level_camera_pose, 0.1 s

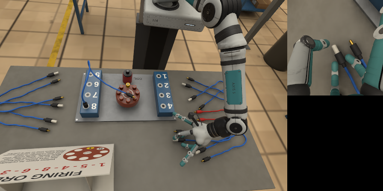R 255 708 225, -62 79 -2, 78 62 4, 50, tips 0 -33 147, 114 -38 127, 20 27 146, -20 26 146, -113 -37 129. Base. Camera 1537, 10 84 54, 99 -12 0
R564677306438579498578562504050t500500500i500500500m500500500r500500500l500500500 B500500500

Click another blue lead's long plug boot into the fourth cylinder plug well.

R564677306438579498579562503041i498501502m495494501r505494501
